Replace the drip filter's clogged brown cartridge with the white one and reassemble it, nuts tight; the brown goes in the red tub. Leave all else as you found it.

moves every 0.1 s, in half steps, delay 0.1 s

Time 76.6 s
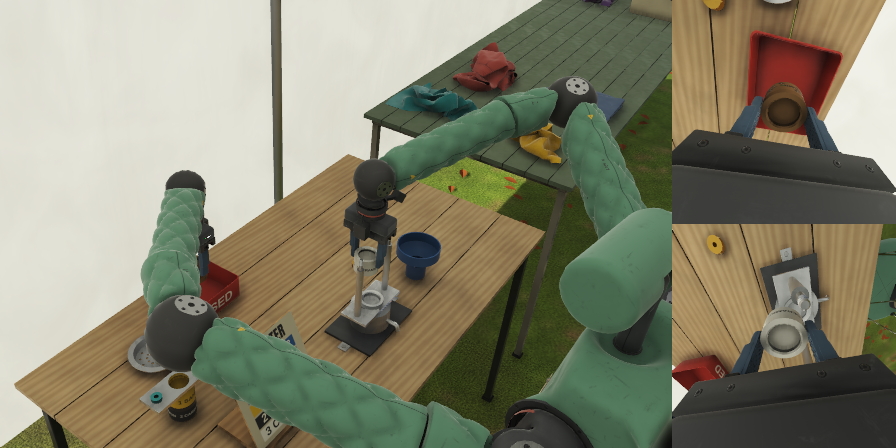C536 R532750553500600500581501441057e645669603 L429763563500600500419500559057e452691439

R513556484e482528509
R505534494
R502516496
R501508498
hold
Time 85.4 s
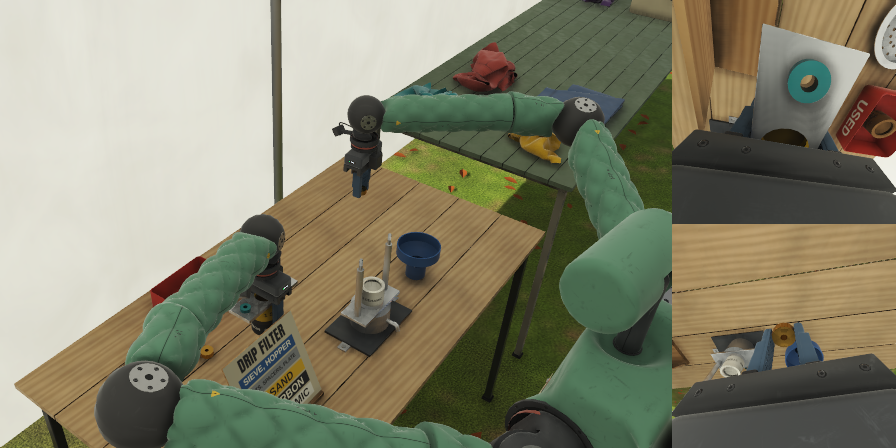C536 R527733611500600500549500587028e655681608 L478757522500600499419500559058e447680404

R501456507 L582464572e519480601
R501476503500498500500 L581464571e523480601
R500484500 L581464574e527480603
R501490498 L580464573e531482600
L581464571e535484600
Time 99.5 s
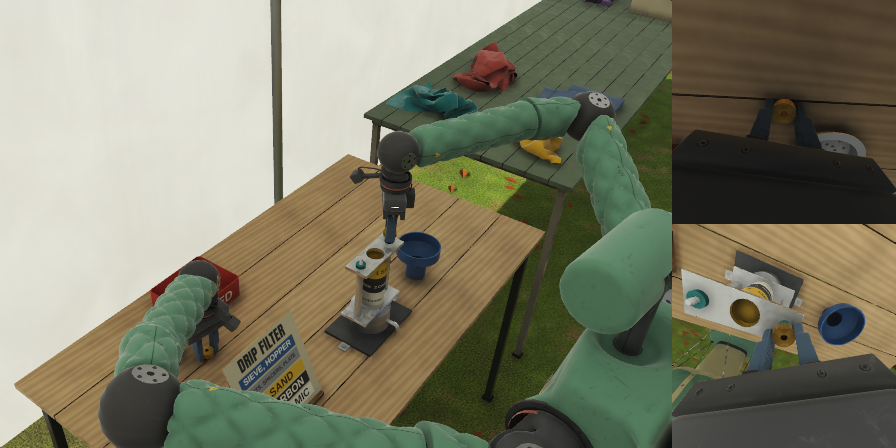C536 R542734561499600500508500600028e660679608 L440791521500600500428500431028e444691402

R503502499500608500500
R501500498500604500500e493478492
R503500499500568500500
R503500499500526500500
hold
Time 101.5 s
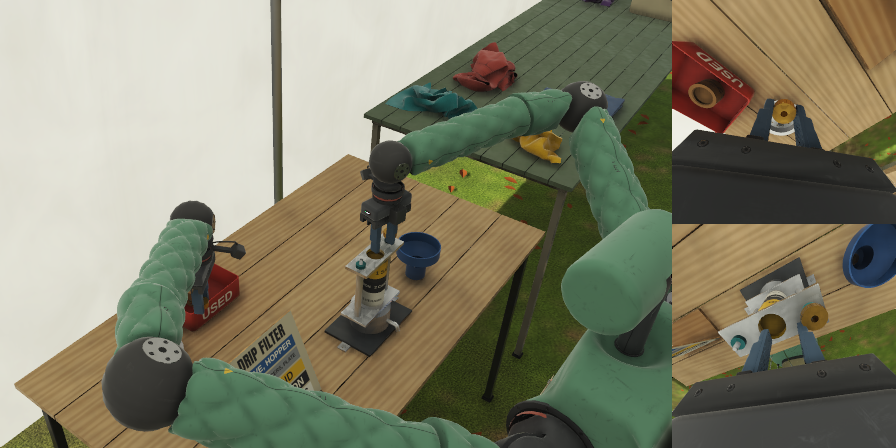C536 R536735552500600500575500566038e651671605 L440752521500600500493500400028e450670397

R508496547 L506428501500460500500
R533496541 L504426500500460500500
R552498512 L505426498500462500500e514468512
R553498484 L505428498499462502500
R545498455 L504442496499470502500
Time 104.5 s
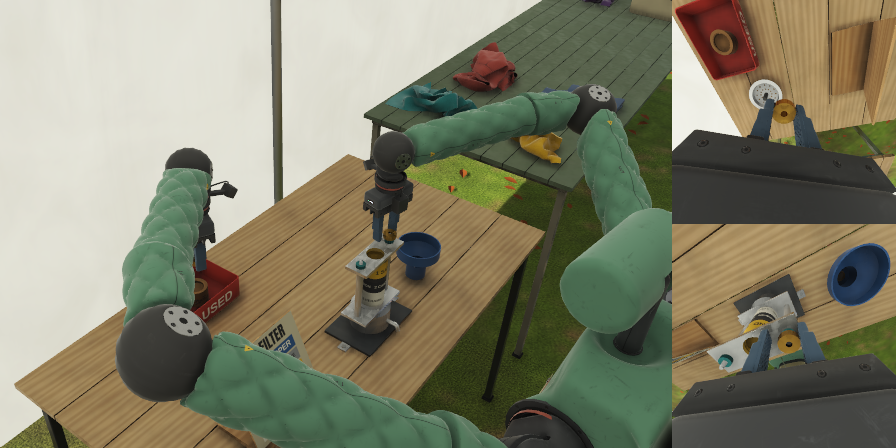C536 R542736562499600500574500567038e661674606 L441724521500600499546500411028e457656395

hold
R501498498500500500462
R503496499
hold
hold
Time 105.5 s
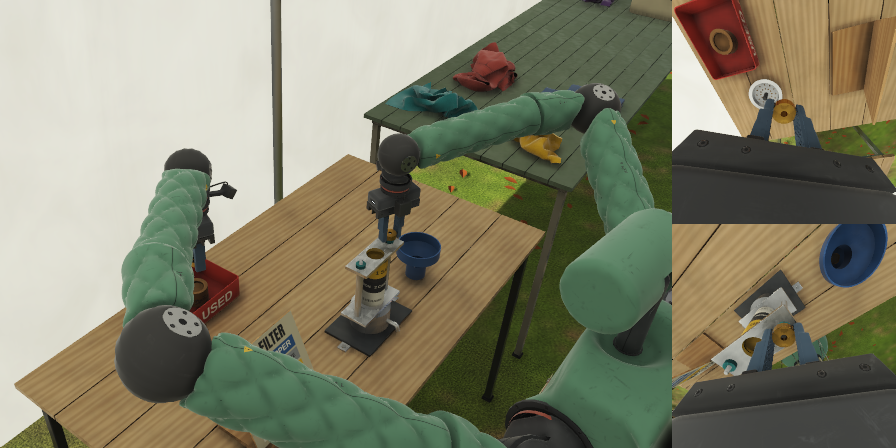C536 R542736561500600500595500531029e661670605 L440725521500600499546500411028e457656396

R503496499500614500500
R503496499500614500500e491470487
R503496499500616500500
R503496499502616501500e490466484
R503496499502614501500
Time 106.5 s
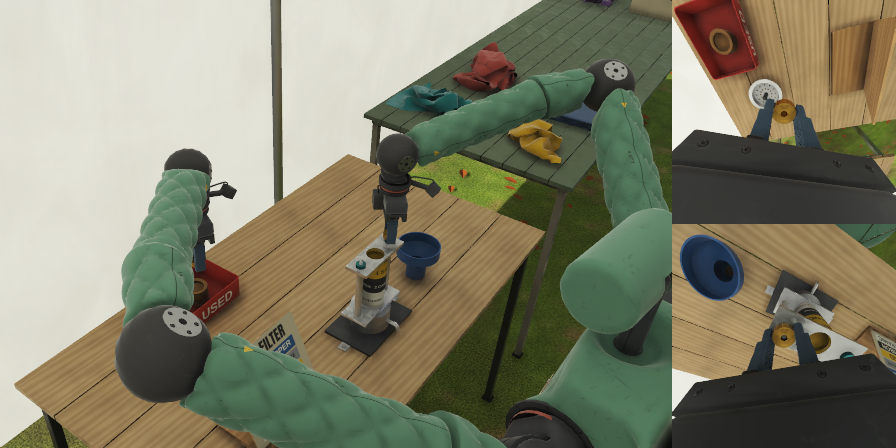C536 R542736561501600500495500400029e660654597 L440725521500600499546500411028e456656396

R503496499502618501500
R502496501502618501500e484456470
R502496501502618501500
R502496501502610501500e480456468
R503496499500572500500
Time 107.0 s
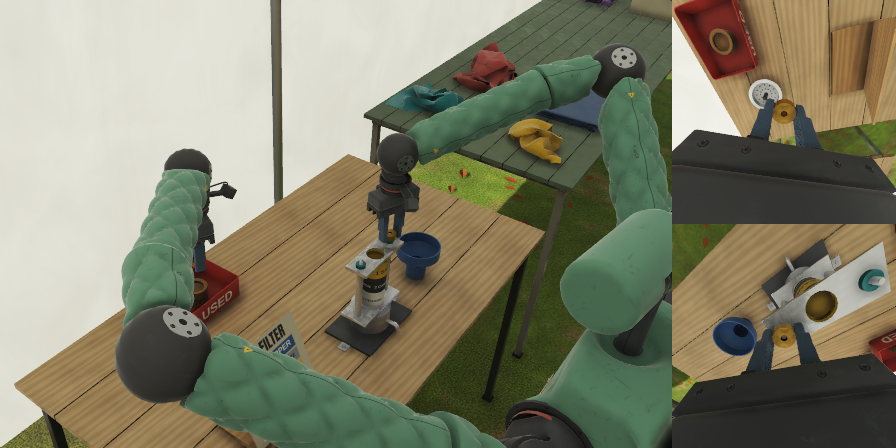C536 R542736561500600499407500464030e660640588 L440725521500600499546500411028e457656396

R503496499501528498500
hold
hold
R502496501502528501500e492528521
R502496501502558501500e495548533
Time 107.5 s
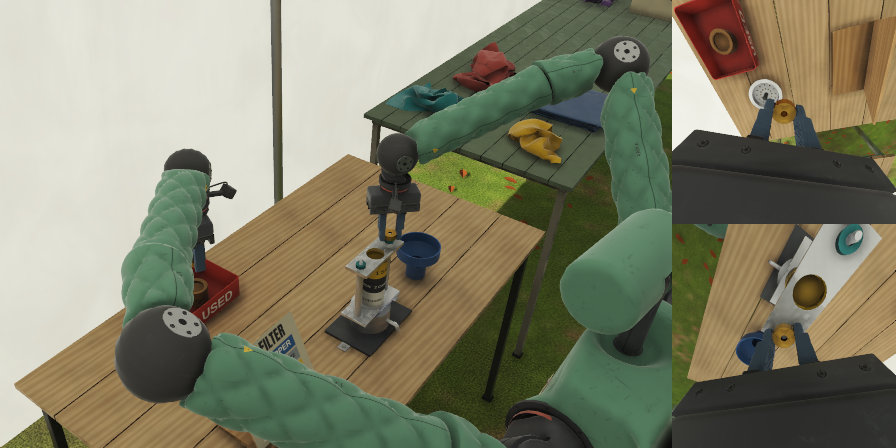C536 R542736561501600499401501486027e659639587 L440725521500600499546500411028e457656396

R502496501500576500500e496550536
R503498499499572502500e493534523
R503498499500548500500
R503498499500520500500
hold
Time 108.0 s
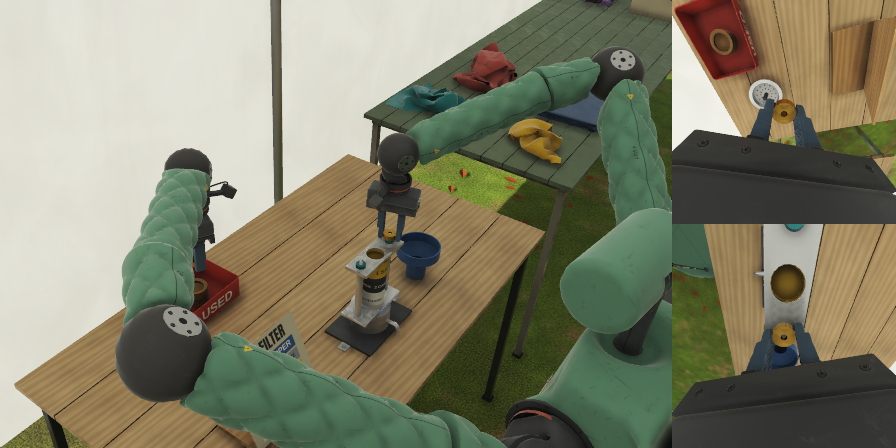C536 R542736561500600500406500535029e660645592 L440725521500600499546500411028e457656396

hold
R503498499500500500515 L530494506
L564490512
L594486518
L608484520e514476534
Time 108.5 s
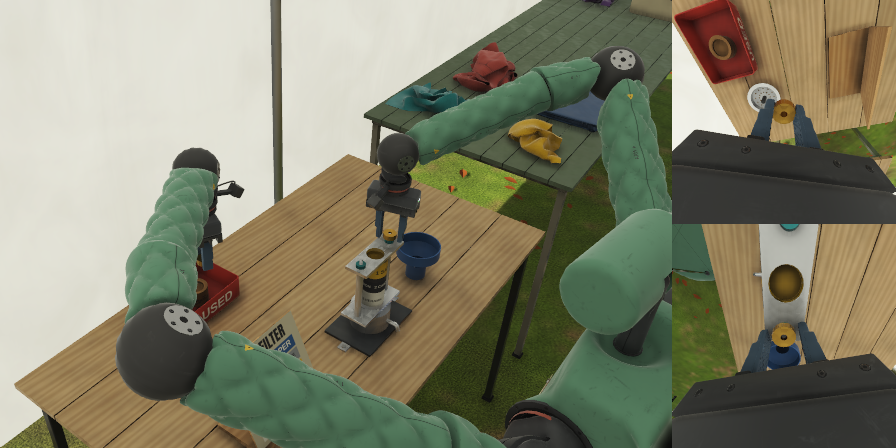C536 R542736561500600500407501536044e660645592 L448724522499600499546500411027e458654397

L615484524e518472540
R503494499 L617484525e518474545
R503478499 L614486523e517478546
R501460498500498500500 L615486521e521476548
R503456499500486500500 L615484521e522474549
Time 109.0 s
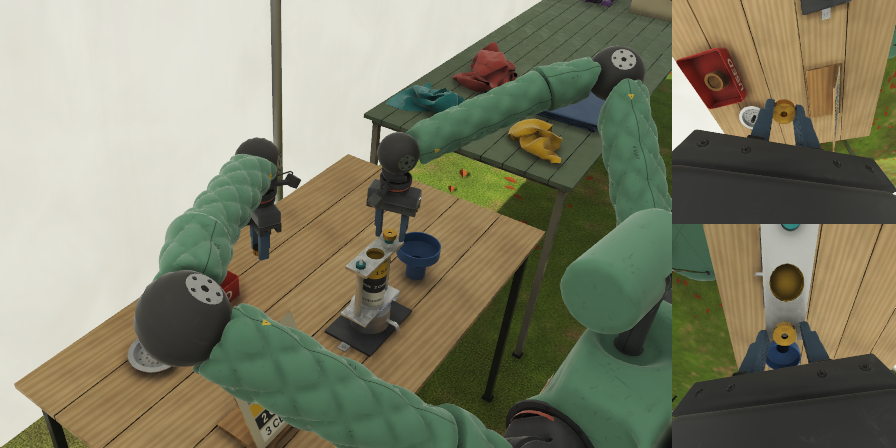C536 R542733561500600499407501536044e661644591 L477721528499600499546500411027e464645405

R504460500500472500497 L615484521e524476555
R509464504500464500500 L612486522e525476557
R513468509500460500500 L614488523e529476559
R521478512500460500500 L614486523e530474560
R526488515500462500497 L608488520e530478560
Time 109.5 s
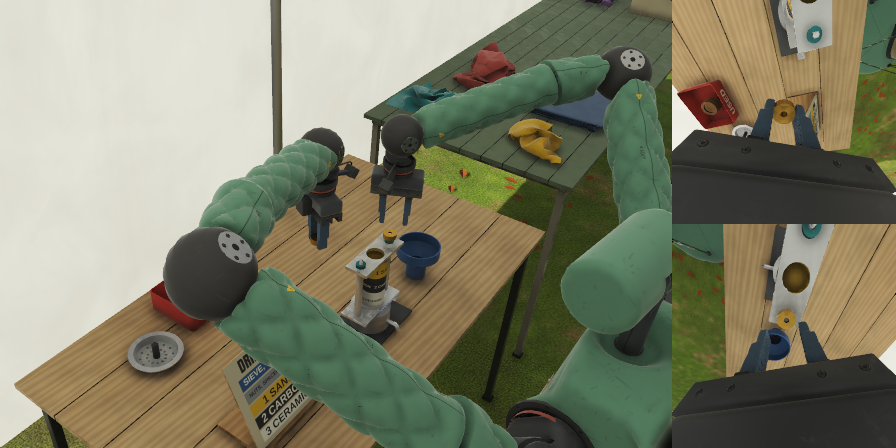C536 R544725563500600499401501512041e665645592 L504718534499600499546500411027e470638415

R528500516500464500500 L590502516e524488555
R528508516500462500500 L571520511e515500550
R523514516500462500500 L538530505e504510538
R521516515500462500496 L513528500e495514524
R522516513500462500500 L502520496e492514516
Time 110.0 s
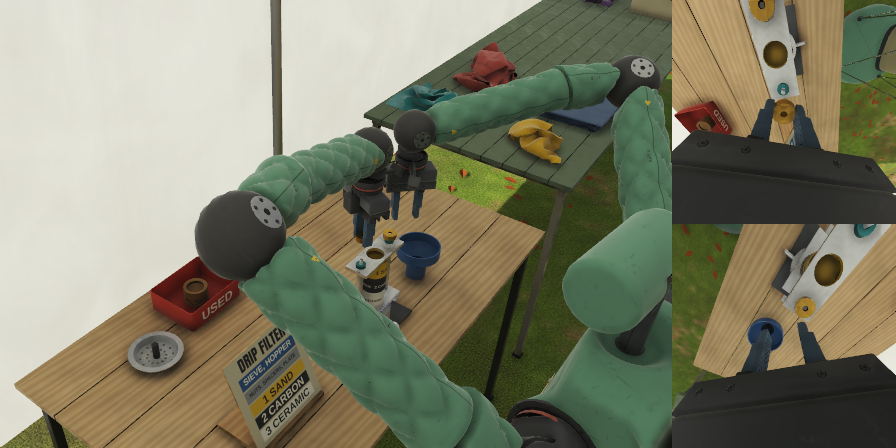C536 R551725568500600499403500478038e672652595 L525721538499600499546500411027e477634426

R524514514502462501500 L502510496e494512513
R527516513500462500500 L502502496e496510512
R527518513501462498497 Le496508512
R521518515500462500500
R520520514500462500500
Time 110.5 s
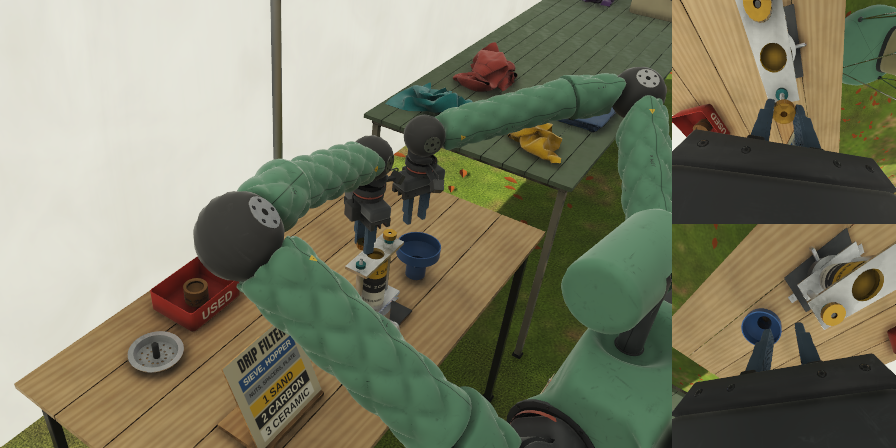C536 R557731572501600499416500445031e679660599 L526724538500600499546500411027e477635427

R521522512500462500500
R521522511500462500497
R520522510500464500500
R519524512502462501500
R517526511502462501500e507526508
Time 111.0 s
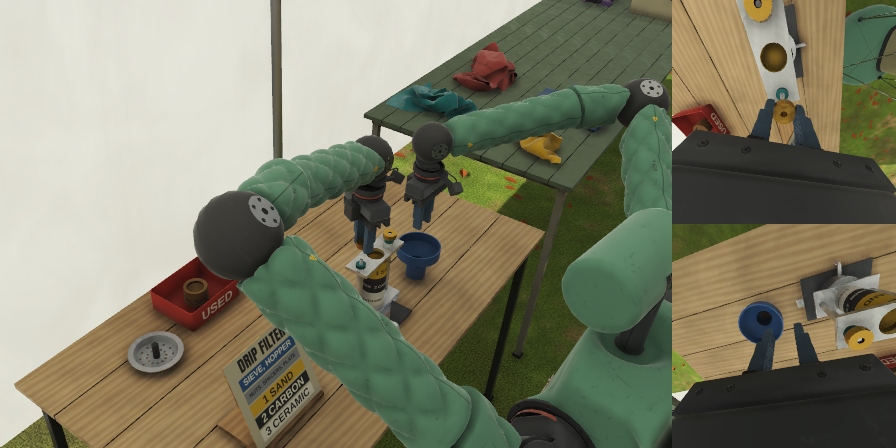C536 R562737576500600499439500420028e685668602 L526724538500600499546500411027e476635427

R516526508501462498500e505520507
R515528505501462498500
R513528506500462500500
R511530505500462500500
R509530504500462500500
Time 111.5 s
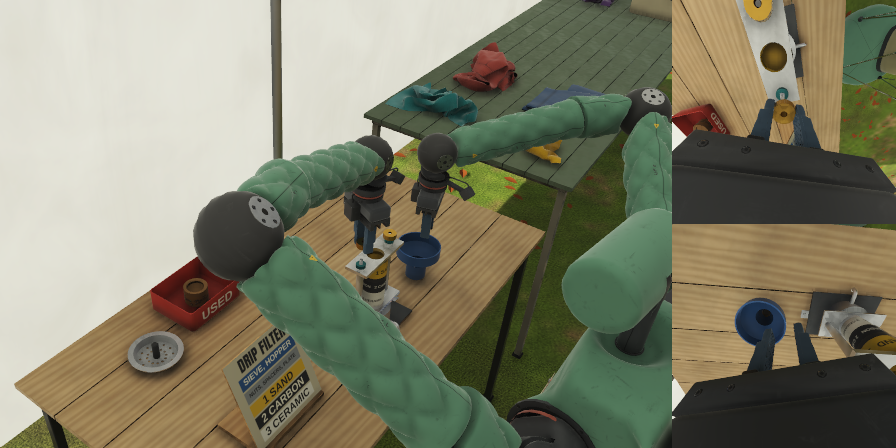C536 R567746579501600500474500403028e690676604 L525724538500600499546500411027e476635427

R507532504500462500500
R505530503500462500500e498520508
R504530500500462500500e496516507
R504530500500464500500
R503530499500470500500
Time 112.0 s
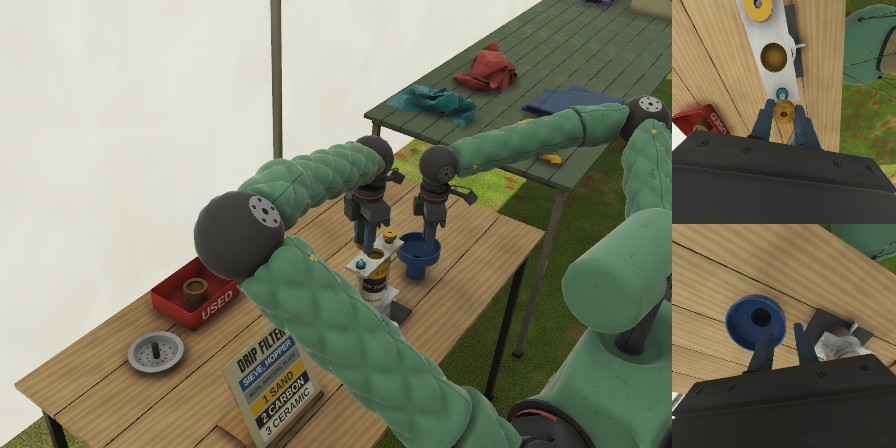C536 R568754580501600500505500400028e690680605 L526724538500600499546500411027e476635427

R501526498500478500500
R499518497502488501500
R500510496
hold
R501498498500500500500
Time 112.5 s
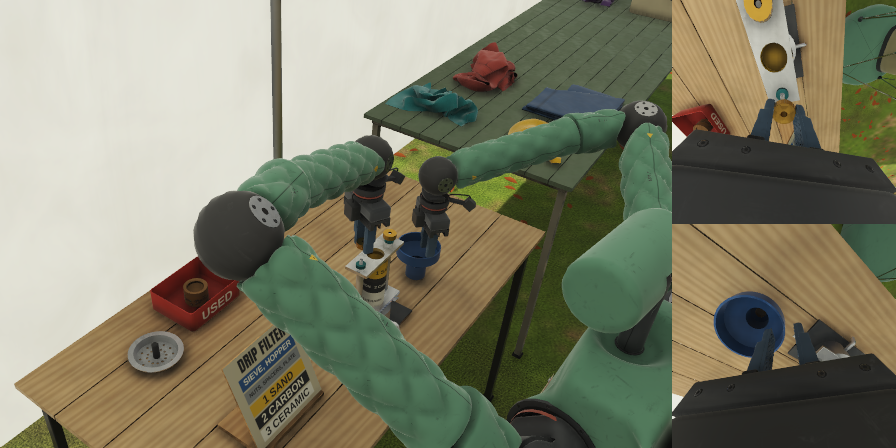C536 R569760580500600500522500402028e690683606 L526724538500600499546500411027e476635427

hold
hold
hold
hold
R498496495 L498498495
hold
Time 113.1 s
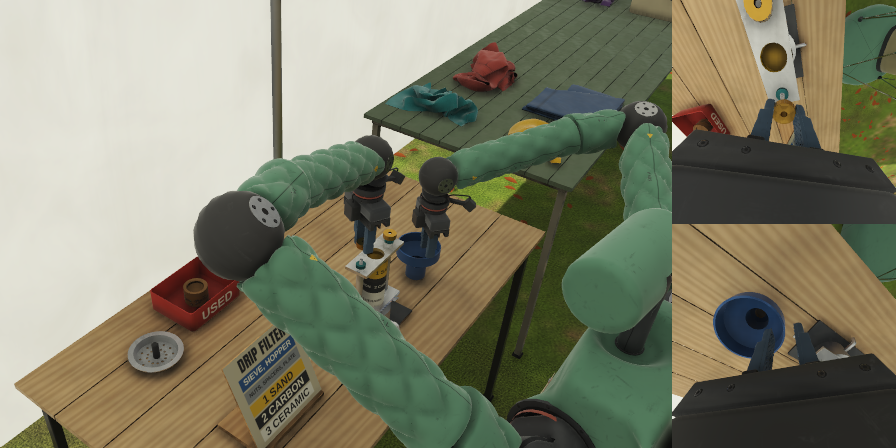C536 R569760580500600500522500402028e690683606 L525725538500600499546500411027e476635427

R497496496
hold
hold
hold
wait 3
R503520499 L498514499
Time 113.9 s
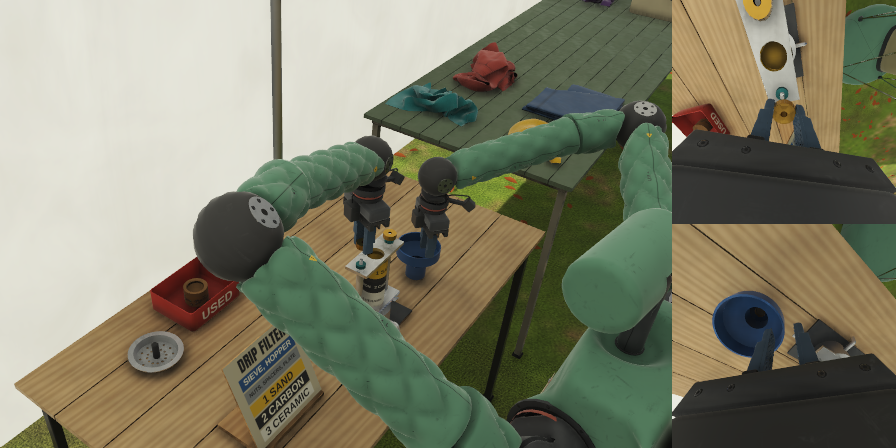C536 R568760580500600500522500402028e690683606 L525725538500600499546500411027e476635426

R504542500e492516507 L497530501
R504548502 L499540502
R500534500 L500536500
R501522498 L502526496
R502510496500500500472 L500516496
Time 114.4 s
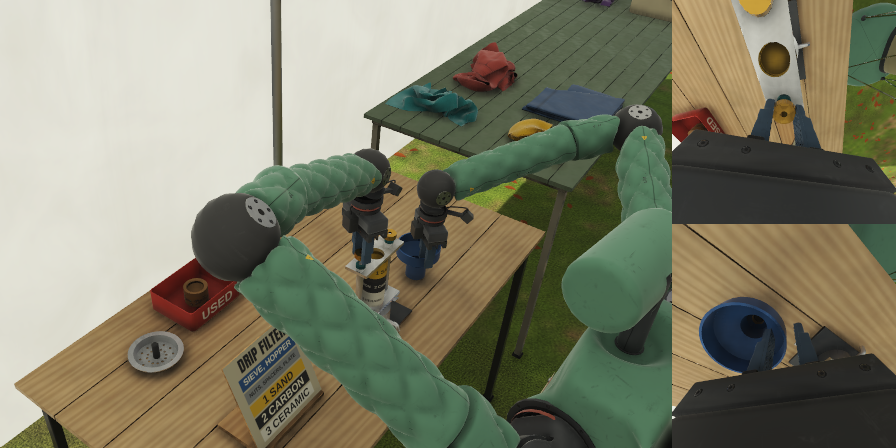C536 R569770581500600500522500402028e689687607 L525733539500600499546499411027e475638430

L500510496
R499498497 L501506498501508498500
L501502498500544500500
L501502498500584500500
L501502498501606498500e461560512
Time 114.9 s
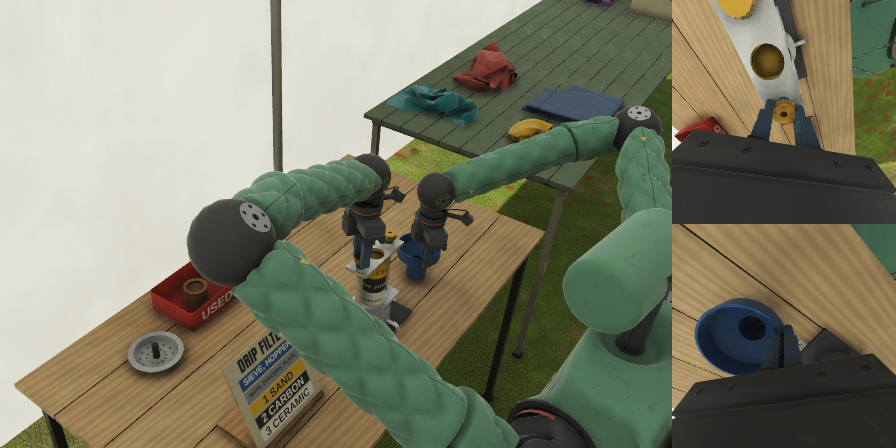C536 R569771581500600500522500402003e689687607 L525735538499600499528500404027e473640430

L501502498499606497500
L501502498499570497500
hold
hold
hold
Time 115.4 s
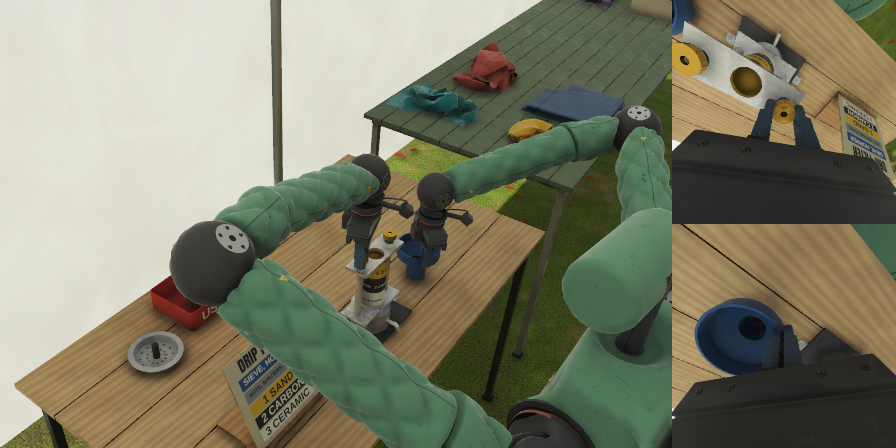C536 R569771581500600500522500402003e689687607 L525735538500600500469500405027e467649431

R501482498500494500500 L501502498500502500511
R501466498500488500500
R499460497500478500500
R499462497500468500500e495488497
R501464498501462498500
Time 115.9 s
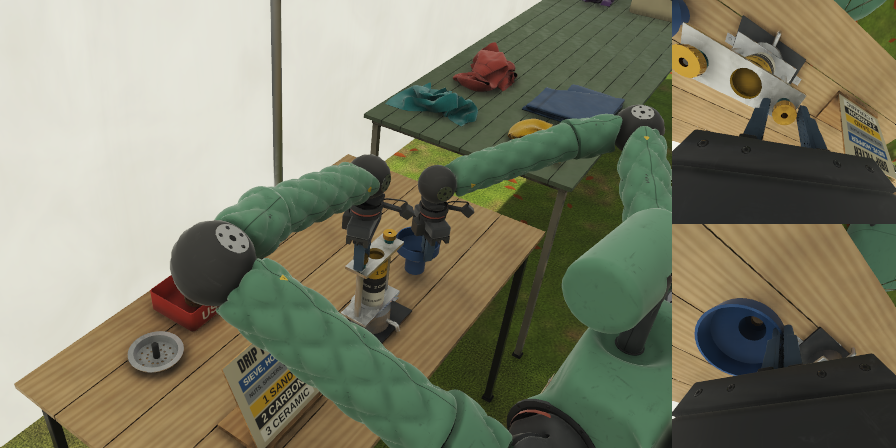C536 R569765581500600500536500407003e690685607 L525736539500600499468499405038e467650431

R502462496503460499500 L502496492
R502464496502462501500 L515494479
R501464498500462500500 L526494462
R501466498500462500500 L516494450
R501466498500462500500e498494499 L494496445
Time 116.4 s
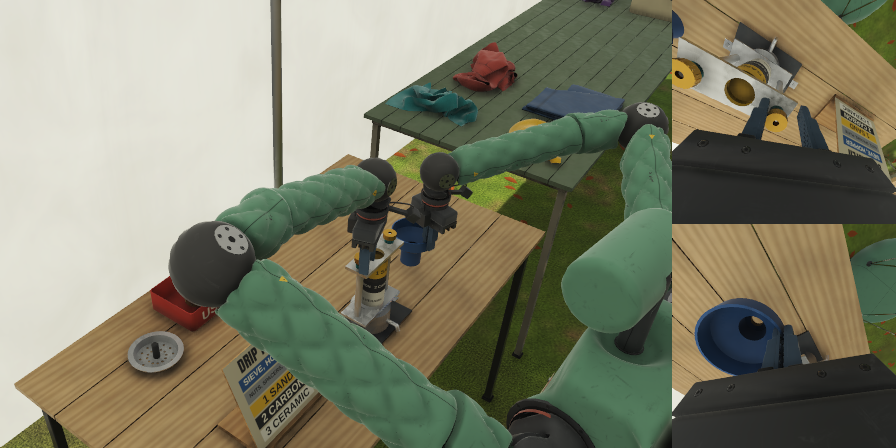C536 R569757581500600500564500423003e691684606 L529735534500600500468500405039e467649429

R499466497500462500500e496492498 L465496462
R499466497500460500500e498494499 L450498484
R500468500500460500500 L442498513
R501468503500462500500 L453498532
R503468504500464500500 L481500542500498500500e506506537
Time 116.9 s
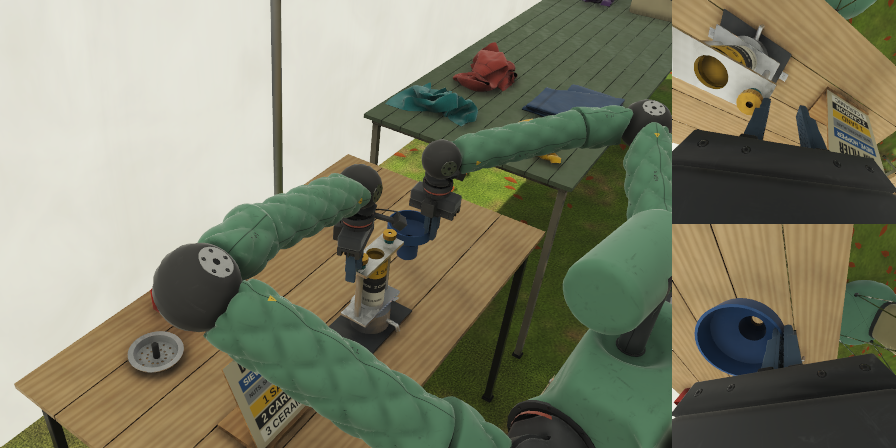C536 R569748581500600500588500453003e693682605 L518735530500600499468499405036e462652421

R504466502500464500500 L509500549
R504464500500462500500 L537500534
R505464498500462500500 L554498509
R504464496502462501500e492492498 L558498482
R501462494502460501500e492490498 L546498465
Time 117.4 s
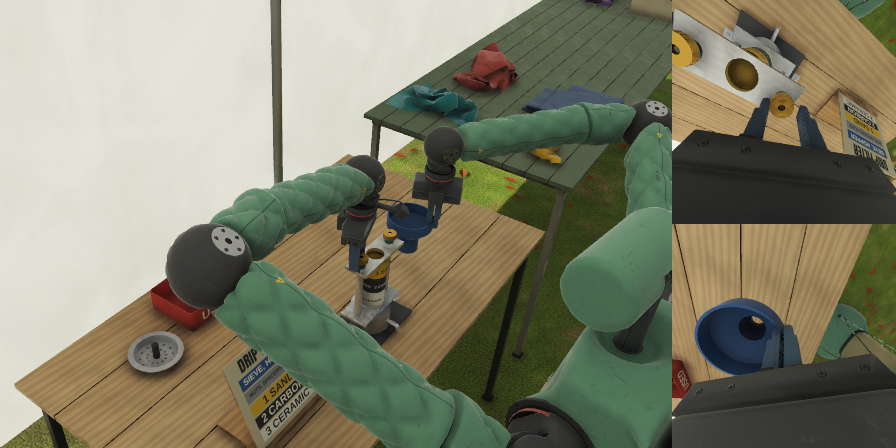C536 R570740582500600500599500486003e694681604 L526735537500600499469499405039e466649429

R498464495500462500500 L518498455
R498466499500462500500 L490498448
R498466499500462500500 L464498464
R500466500500462500500 L451498487
R502468501500462500500e494494499 L445498513
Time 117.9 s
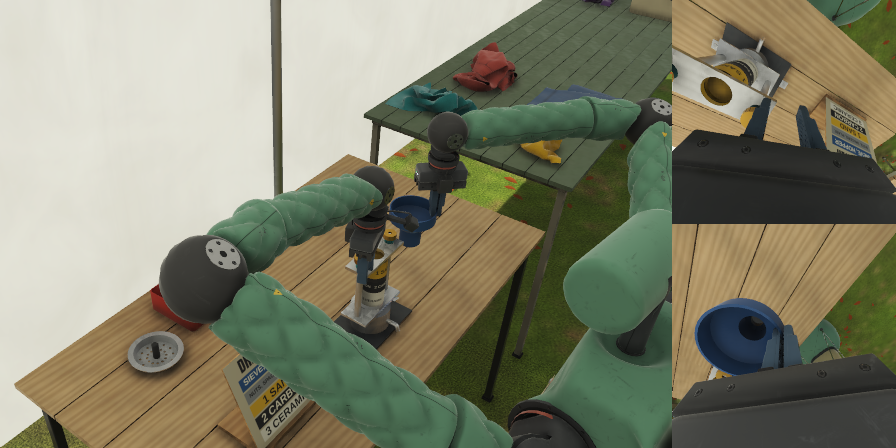C536 R570731581500600500598500521003e694680604 L524735527501600499468499405037e463651421

R501468503500462500500 L454498530
R502466501500462500500 L481498542
R504466500500462500500 L509498549
R505466498500462500500 L535498533
R505464498502462501500 L555498510e518492540
